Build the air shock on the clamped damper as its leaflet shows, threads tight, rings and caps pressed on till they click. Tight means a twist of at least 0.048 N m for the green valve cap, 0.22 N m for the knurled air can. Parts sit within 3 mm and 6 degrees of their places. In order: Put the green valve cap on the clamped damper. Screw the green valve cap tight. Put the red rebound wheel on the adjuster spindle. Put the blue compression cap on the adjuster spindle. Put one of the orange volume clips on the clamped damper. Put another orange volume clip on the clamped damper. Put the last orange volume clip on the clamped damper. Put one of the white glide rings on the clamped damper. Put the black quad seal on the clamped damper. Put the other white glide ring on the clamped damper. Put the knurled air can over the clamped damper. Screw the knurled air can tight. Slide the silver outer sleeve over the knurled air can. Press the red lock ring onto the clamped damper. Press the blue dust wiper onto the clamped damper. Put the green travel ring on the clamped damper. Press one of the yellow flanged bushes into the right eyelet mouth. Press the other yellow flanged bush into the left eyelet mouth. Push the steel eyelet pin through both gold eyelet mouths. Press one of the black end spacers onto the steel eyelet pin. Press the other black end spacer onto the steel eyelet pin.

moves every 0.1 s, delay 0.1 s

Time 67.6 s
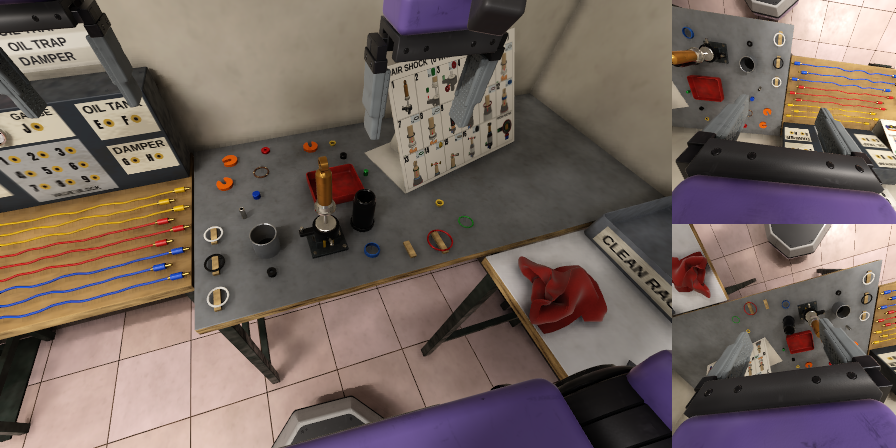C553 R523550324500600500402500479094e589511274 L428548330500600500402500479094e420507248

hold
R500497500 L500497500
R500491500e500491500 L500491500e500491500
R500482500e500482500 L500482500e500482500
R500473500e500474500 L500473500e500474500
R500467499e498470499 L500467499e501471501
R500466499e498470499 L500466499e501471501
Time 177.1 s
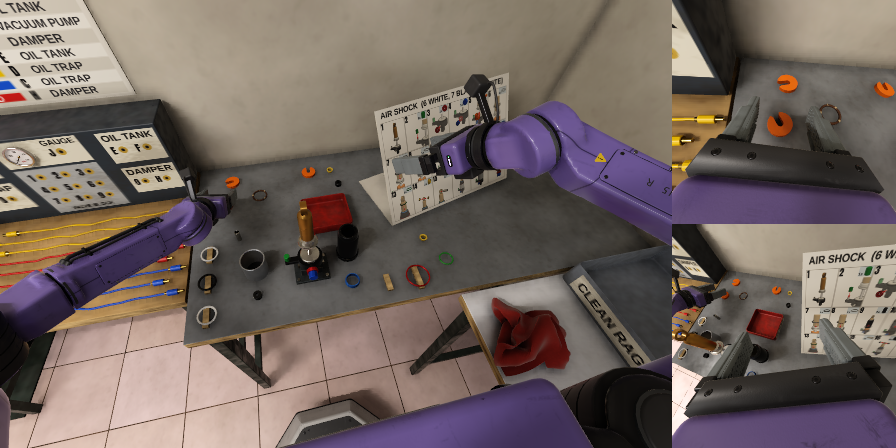C553 R538593363452562562579500561094e628572274 L420651392496551586600500505066e389594273

hold
hold
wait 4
L500502500500501500488
L500506500500503500500
L500512500500505500500
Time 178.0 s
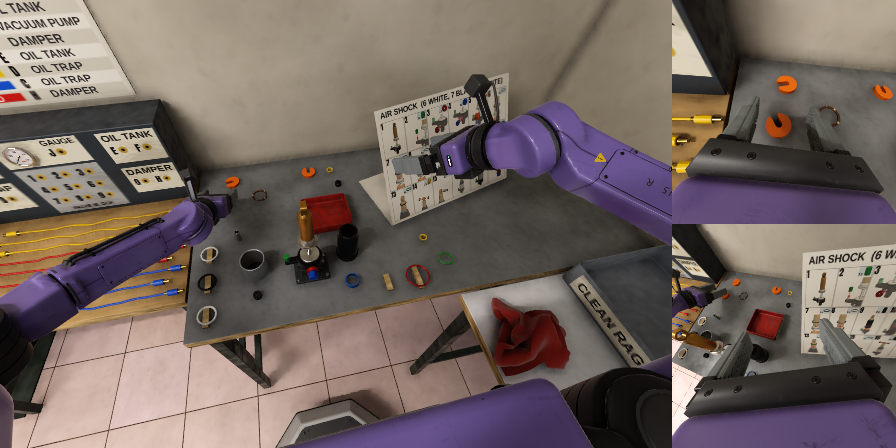C553 R538593363452562562579500561094e628572274 L421651392496550586600500505054e389594273

L501517500500506500500
L501519500500506500500
L501518500500505500500
L501514500
L500510500500502500500
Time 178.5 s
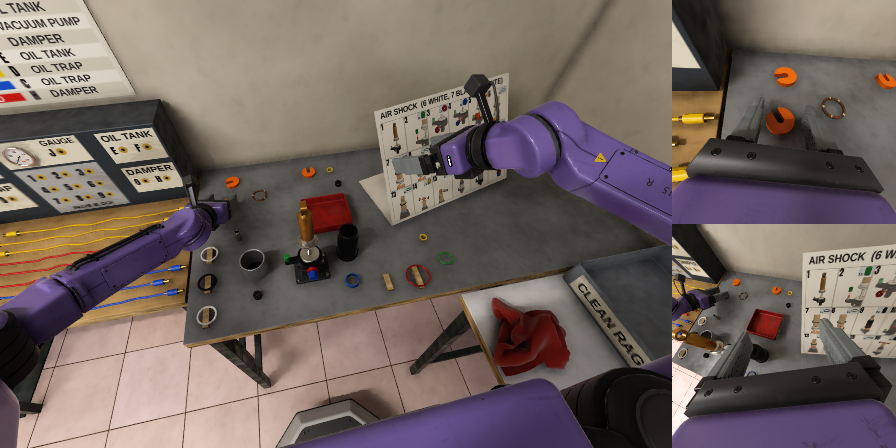C553 R538593363452562562579500561094e628572274 L421658392503550586600500497054e391597273

hold
hold
hold
L500500500500500500483
hold
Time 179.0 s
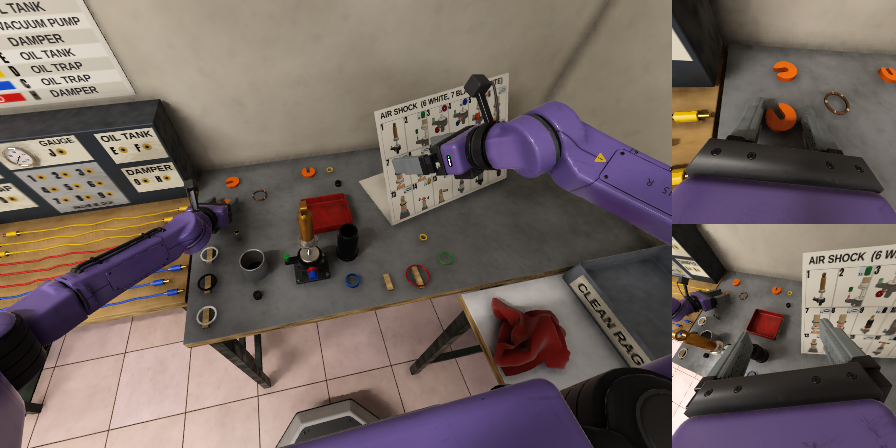C553 R538593363452562562579500561094e628572274 L421659392503550586600500496054e391598273

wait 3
L500499499500500500494
hold
hold
L500500500
hold
hold
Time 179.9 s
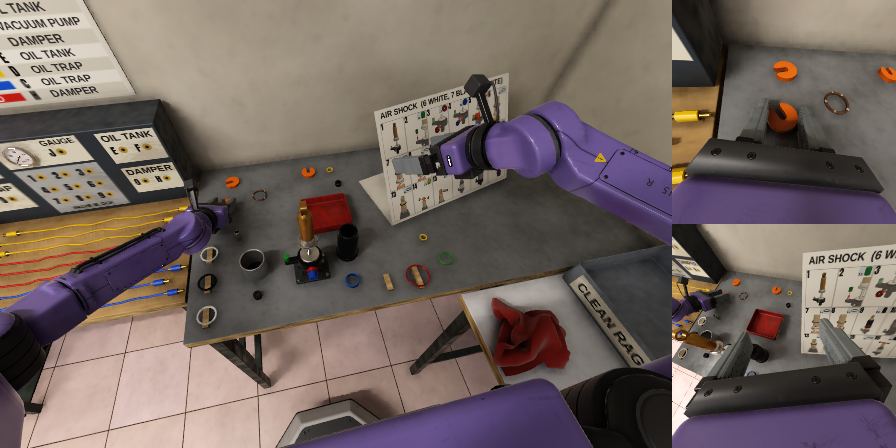C553 R538593363452562562579500561094e628572274 L421659392503550586600500496041e391598273

L500495500
L501489498
L504480492500501500500
L509474483500502500500
L517472468500504500500
L524473455500506500500e472487471
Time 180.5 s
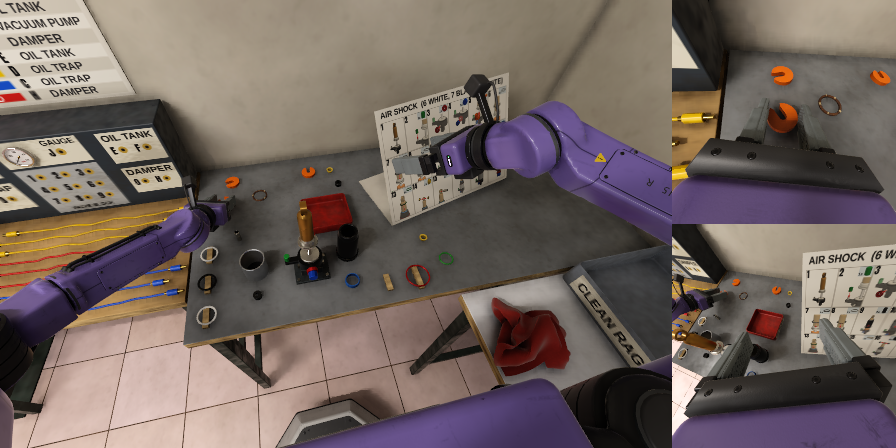C553 R538593363452562562579500561094e628572274 L423653389504550586600500495041e386594270

L530476444499507500500e472489467
L533477438499508500500
L535478435499509500500
L536478434500509500500
L536478434500509500500
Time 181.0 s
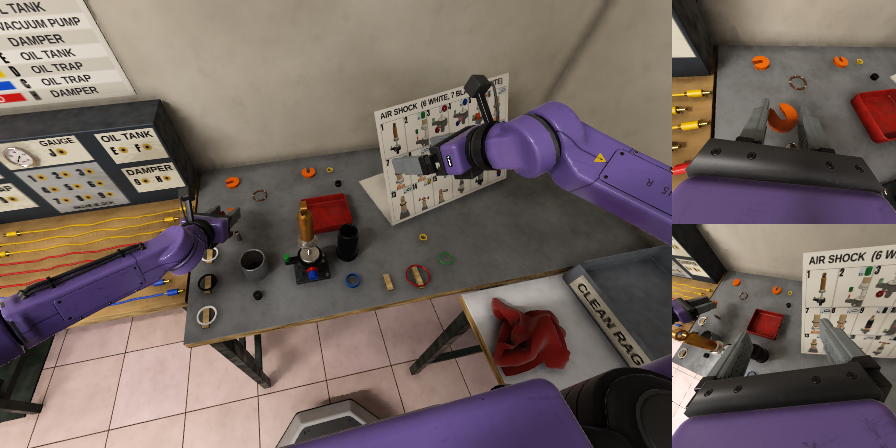C553 R538593363452562562579500561094e628572274 L436643364514551585599500484041e376589257

L536478434500509500500
L536479434500509500500
L537480435500509500500
L540484442500509500500
L545490452500509500500
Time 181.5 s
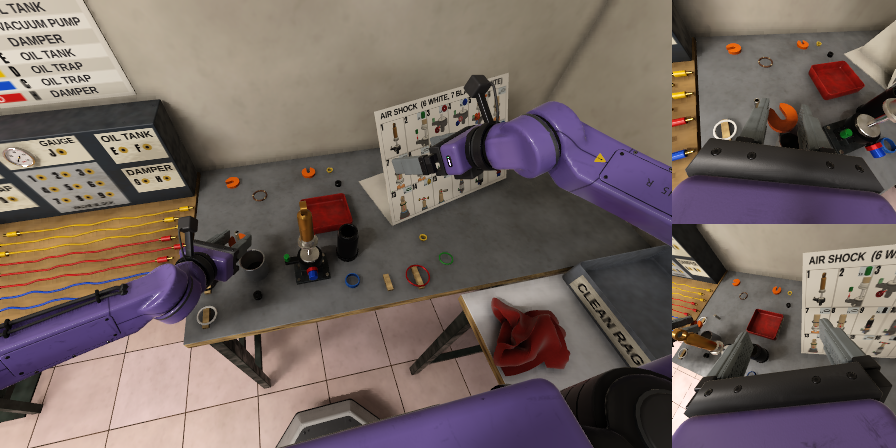C553 R538593363452562562579500561094e628572275 L448635340523551583596501474041e370586246

L554499467500508499500e509514518
L562507479500508499500
L568513489500508499500
L570516495500508500500
L562515501500508500500
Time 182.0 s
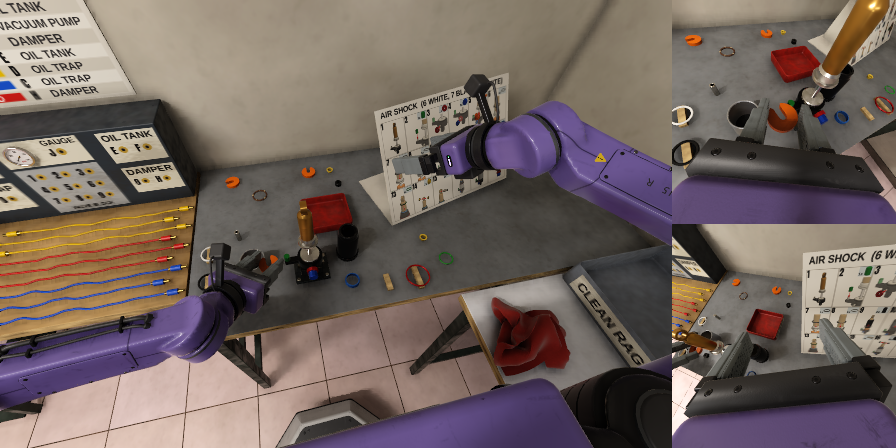C553 R538593363452562562579500561094e628572274 L474637329533550580592500462041e378593259

L550513505500506500500
L532508507500504500500
L517505508
hold
hold
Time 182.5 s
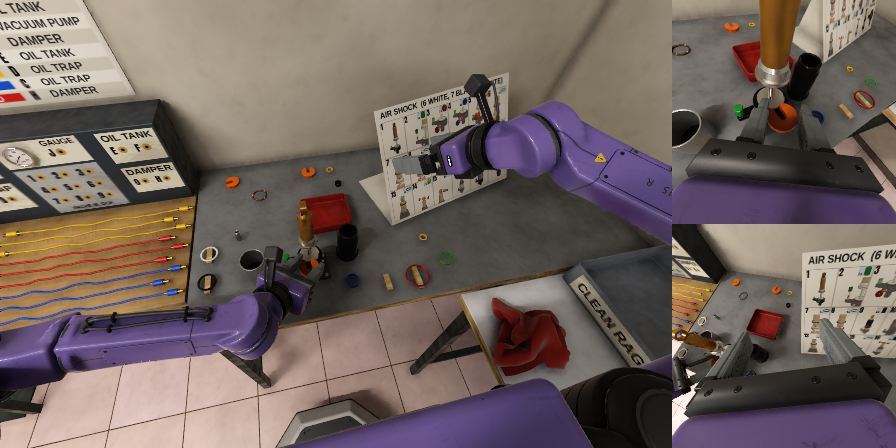C553 R538593363452562562579500561094e627572274 L487640331537551578590500457041e387597269

hold
hold
hold
L500500501
hold
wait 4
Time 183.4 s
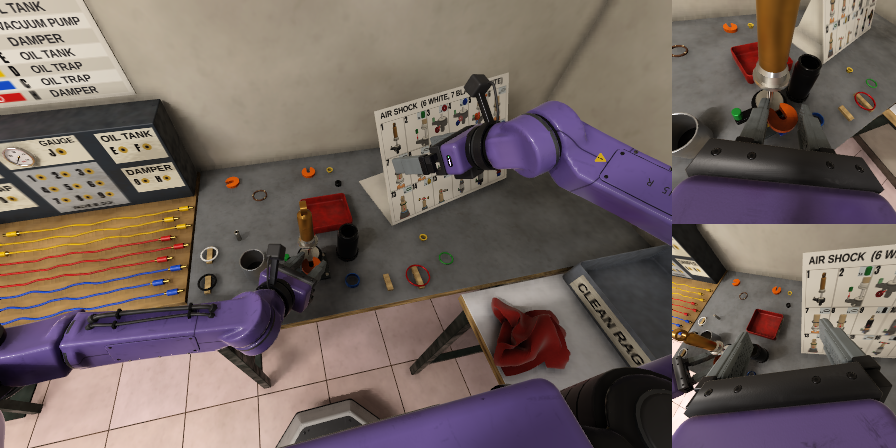C553 R538593363452562562579500561094e628572274 L488640332537551578590500457041e387597270

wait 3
L500501501
L499501504499501500500
L499502508498501501500
L498501512497501501500
L498501515
L497500516
L496500516
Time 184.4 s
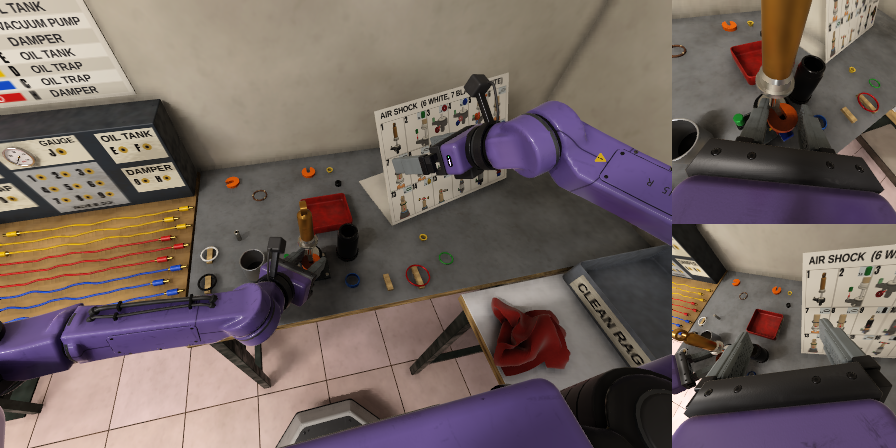C553 R538593363452562562579500561094e628572275 L487641336538553576590500456041e387595271

L496500515e501500501
L497501512e500501500
L498501509e500501500
Le501501500
hold
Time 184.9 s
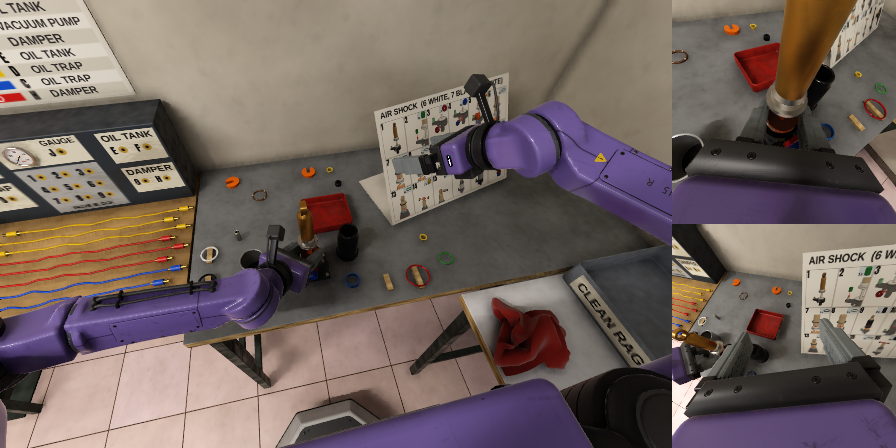C553 R538593363452562562579500561094e628572275 L486641341538553576590500456041e388595272

hold
hold
L500501501500500500514
L500501501500500500510
hold
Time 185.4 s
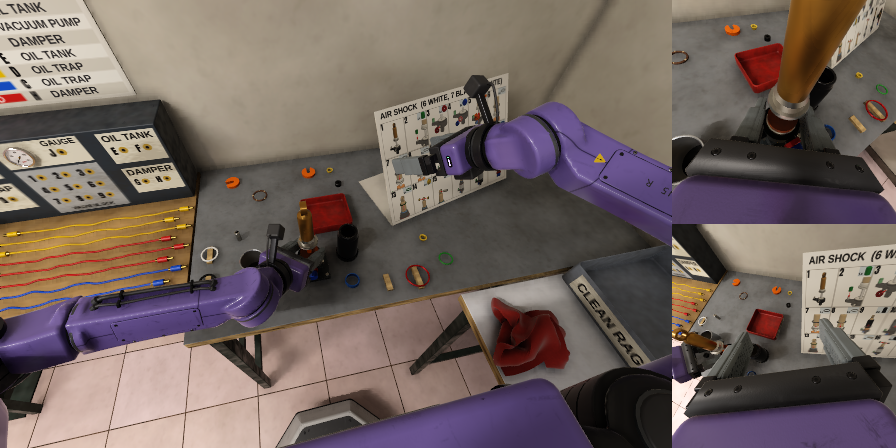C553 R538593363452562562579500561094e628572274 L486641341538553576590500456051e388595271

L500499500
hold
hold
hold
L498499497
L497497493
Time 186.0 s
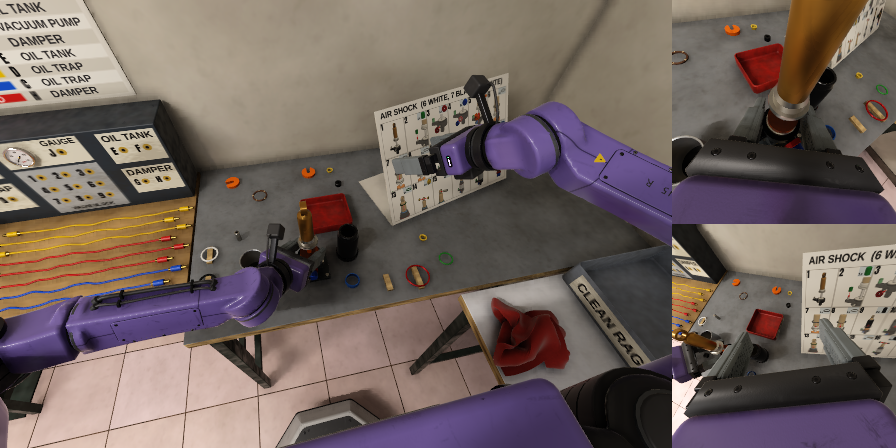C553 R538593363452562562579500561094e628572274 L486641341538553576590500456051e388595271

L493493485
L490490479
L487487474
L484486472499500500500
L480487477497497500500
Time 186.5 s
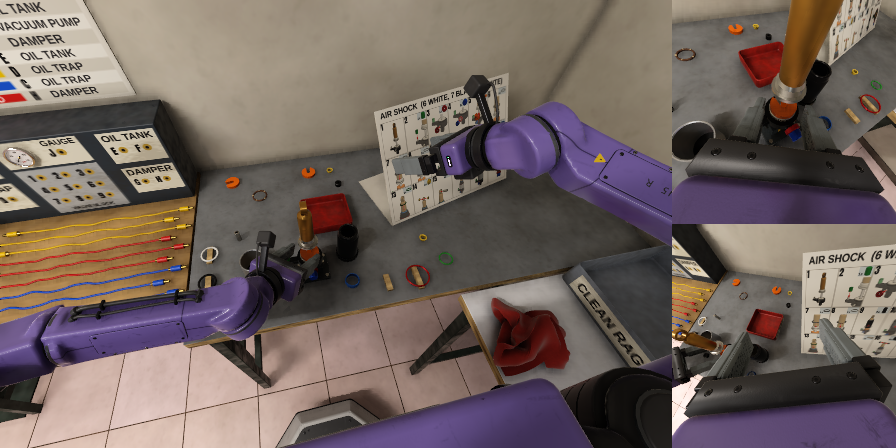C553 R538593363452562562579500561094e628572274 L481637332538553576590499456051e383593266

L473489485495493500500
L463493501491486499500
L453497516488479499500
L448501529486473498500
L446505537485470498515
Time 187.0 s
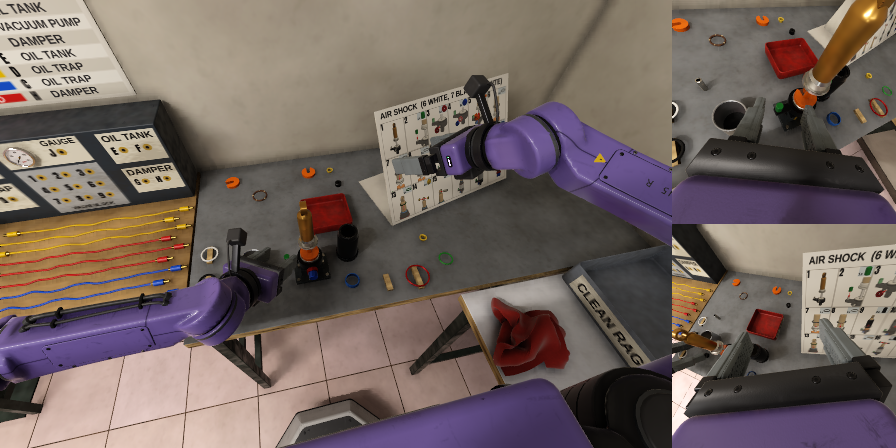C553 R538593363452562562579500561094e628572275 L465635335520563575598493479051e378587261

L449509543486468498500e508495515
L453513546487467499500e515499523
L458516550488466499500e522502530
L460518553490465500500e529504535
L461519554492464501500e535504538
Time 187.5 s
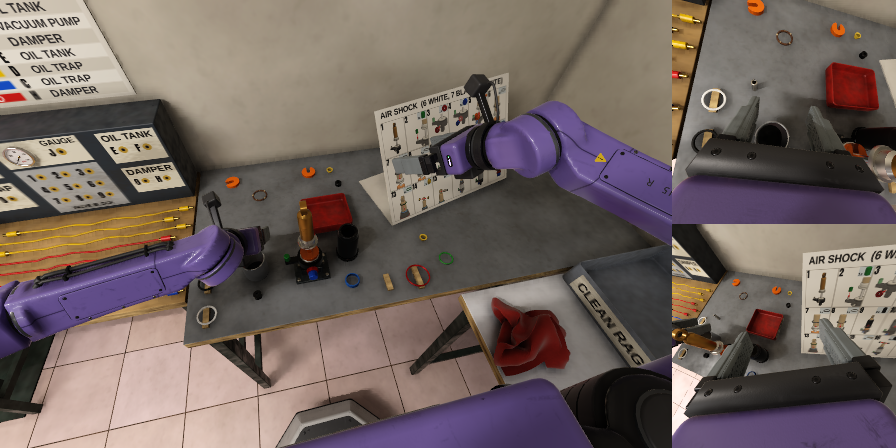C553 R538593363452562562579500561094e628572275 L447641355489576565596492526066e384586270

L462520555493464502500
L462520555495463502500
L462520554497464503500
L464518551499465504500
L467516546500468505500
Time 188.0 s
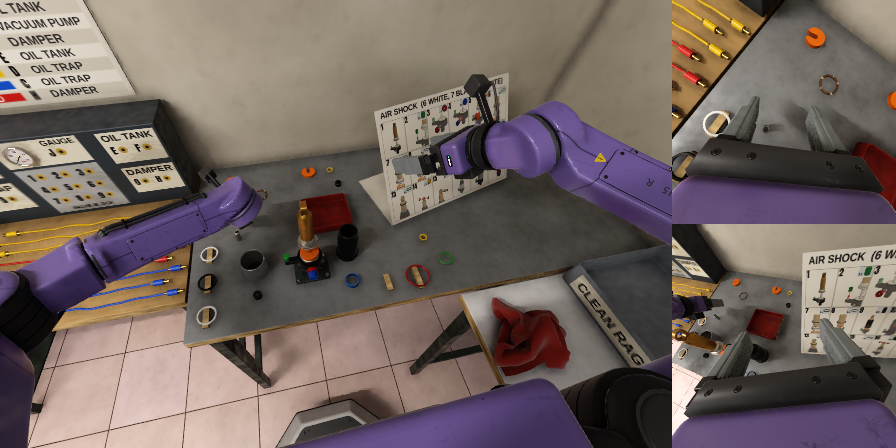C553 R538593363452562562579500561094e628572274 L433648375461579548575497566066e402588285

L475512536500475505500
L482509526501482504500
L490505515501490503500
hold
hold
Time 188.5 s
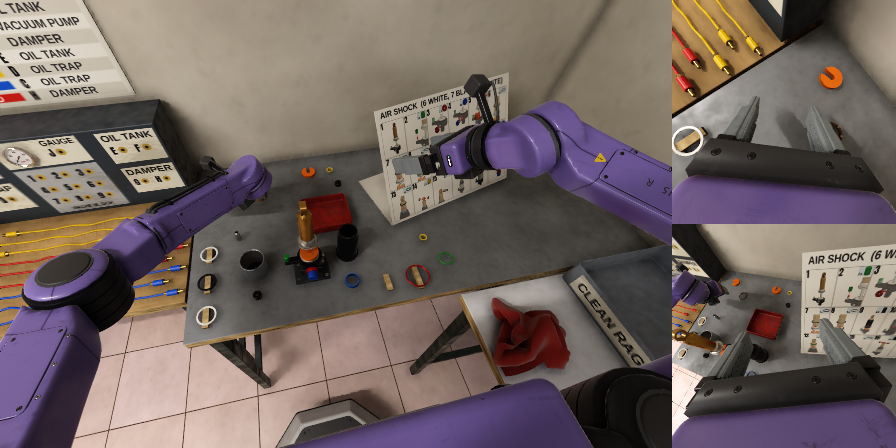C553 R538593363452562562579500561094e627572274 L425652385447577536556500583066e419590292

hold
hold
B501500500
B509500500
B524500500
B540500500
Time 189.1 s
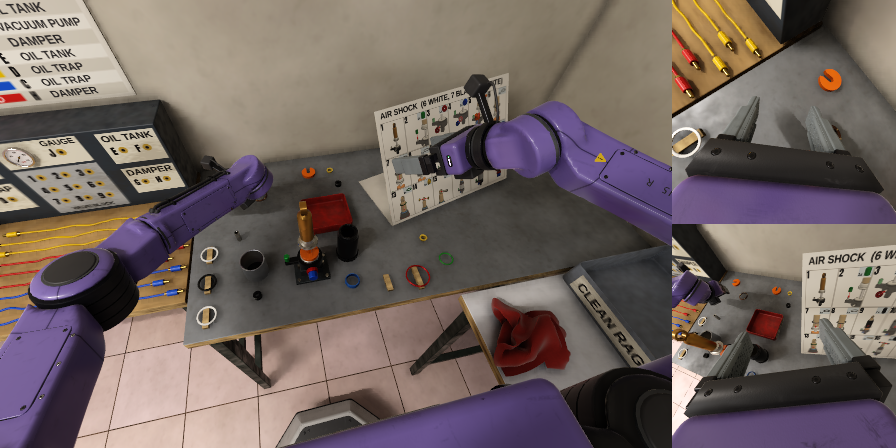C552 R538592363452561563579500561094e627572277 L425651386446576537556499583066e418591294

B550500500
B553500501
B548500501
B537500500
B521500500
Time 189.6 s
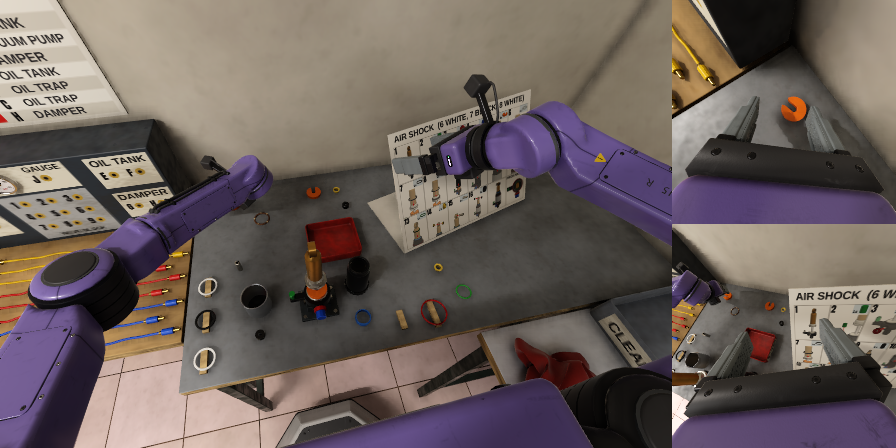C553 R538593362452562562579501561094e628572273 L426652385446576536556500583066e419590290

hold
hold
hold
hold
hold
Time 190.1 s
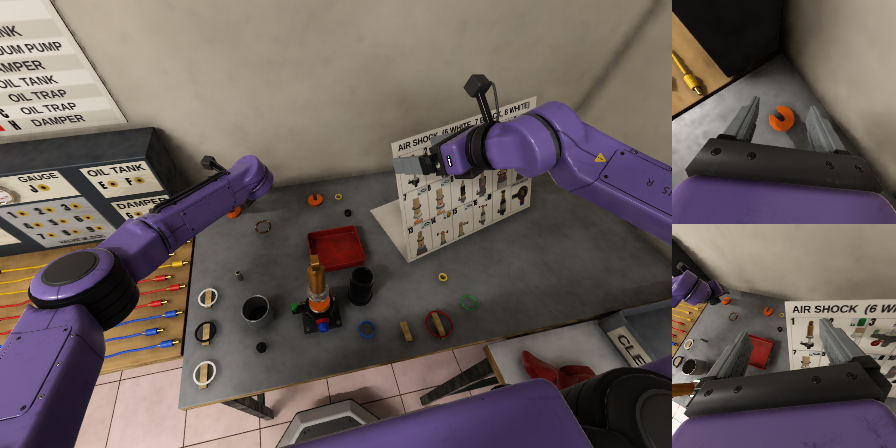C552 R538592363452561562579500561094e627572275 L425651386446576536556500583066e419590293

hold
hold
hold
hold
hold
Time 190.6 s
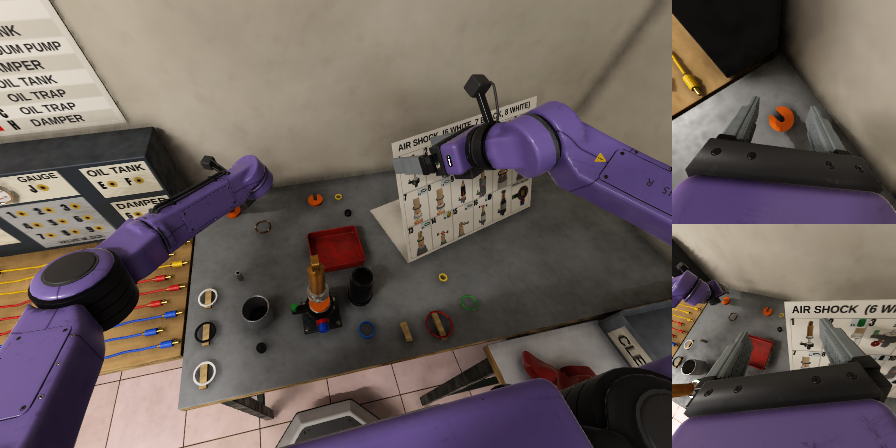C553 R538593363452562562579500561094e628572275 L425652386446576536556500583066e419590292

L500503501500500500488
L500506500
L501512500
L501516501
L501519501499500499500
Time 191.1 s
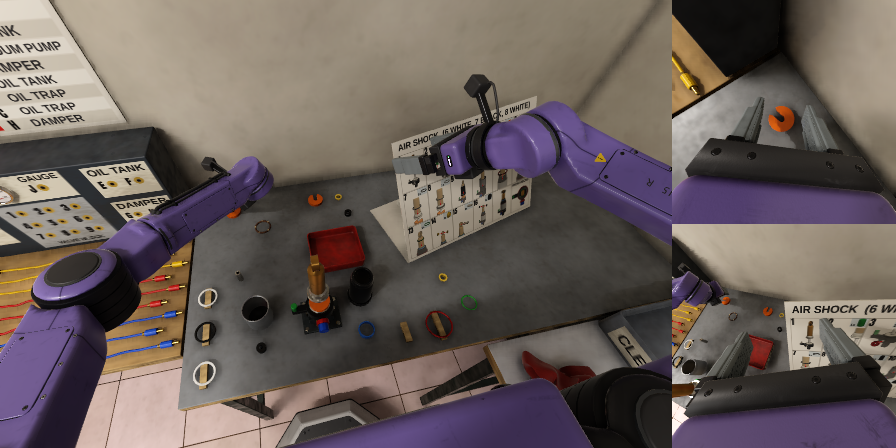C553 R538593363452562562579500561094e628572275 L426654386446576536556500583054e420592292

L500518501
L500514501
L501510500
L500505500
hold
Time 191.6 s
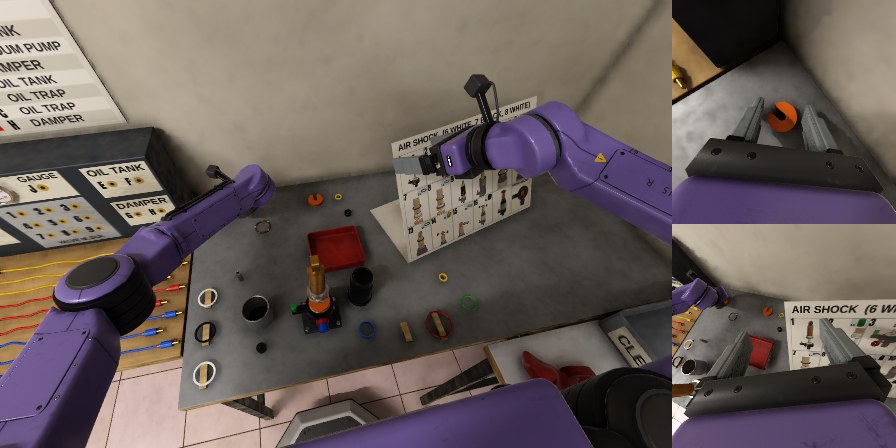C553 R538593363452562562579500561094e628572274 L426660386447577536556500583054e424595292

hold
L500500500500500500482
hold
hold
hold
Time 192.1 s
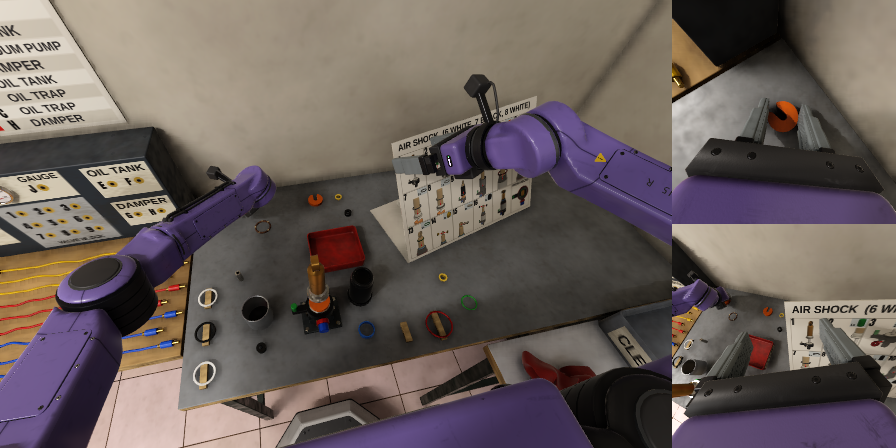C553 R538593363452562562579500561094e628572274 L426660386447577536556500583041e424595292

hold
L500500500500500500494
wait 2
L500495500
L500490499
L500484498499505499500
L500481494497511498500
L499484489494522496500
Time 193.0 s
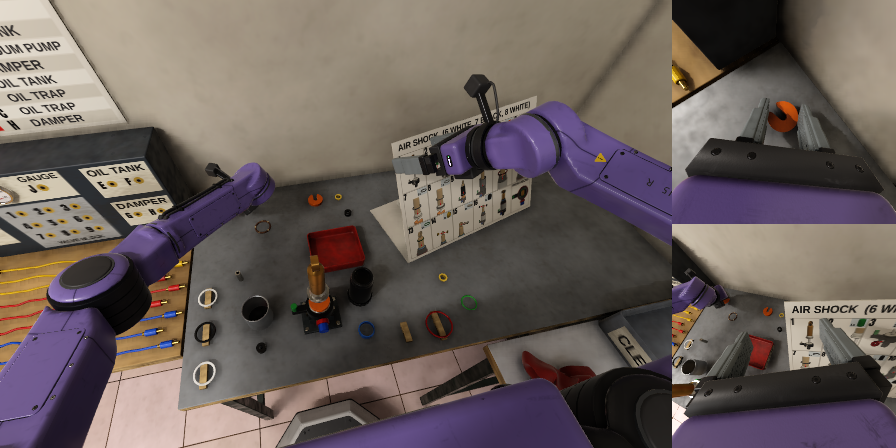C553 R538593363452562562579500561094e627572274 L426656385450578538561501579041e419592292

L499489484492531495500
L499496480491540494500
L500500477492545494500
L501502475494549494500
L502502474497550495500
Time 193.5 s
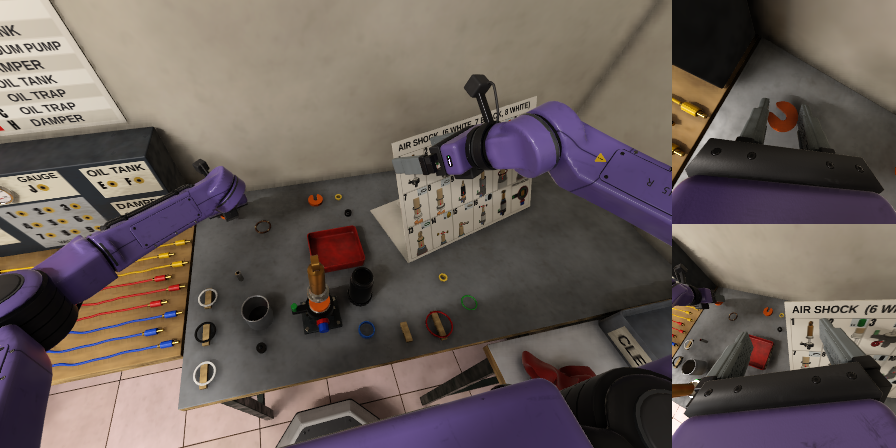C553 R538593363452562562579500561094e628572274 L426654378477585548592502540041e397590281

L502502474501551495500e455506456
L502501474504550496500e461506456
L502501474508549496500
L501501475510547497500
L501504478511541497500
